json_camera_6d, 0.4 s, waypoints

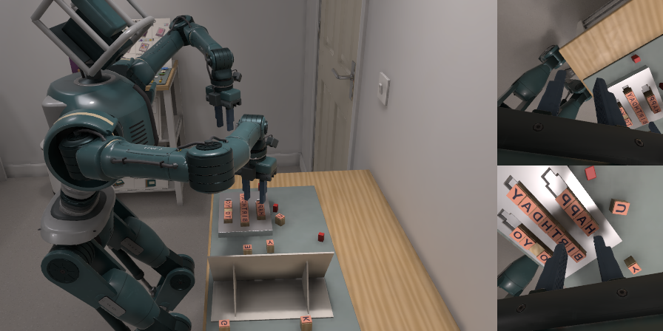R 17 86 1214, 3 87 48, 91 18 -37, 35. L -74 -128 1405, 4 88 48, 72 31 -62, 36. Base. Camera 751, -3 -88 -48
{"right": {"position": [0.017, 0.086, 1.214], "rotation": [0.413, -0.452, 0.790, 0.910, 0.177, -0.375], "gripper": 0.035}, "left": {"position": [-0.074, -0.128, 1.405], "rotation": [0.694, -0.365, 0.621, 0.719, 0.309, -0.623], "gripper": 0.036}, "base": [0.000, 0.000, 0.000]}

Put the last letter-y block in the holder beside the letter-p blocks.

{"right": {"position": [0.039, 0.138, 1.132], "rotation": [0.934, -0.189, 0.303, 0.356, 0.439, -0.825], "gripper": 0.035}, "left": {"position": [-0.074, -0.128, 1.405], "rotation": [0.694, -0.365, 0.620, 0.719, 0.309, -0.623], "gripper": 0.036}, "base": [0.000, 0.000, 0.000]}
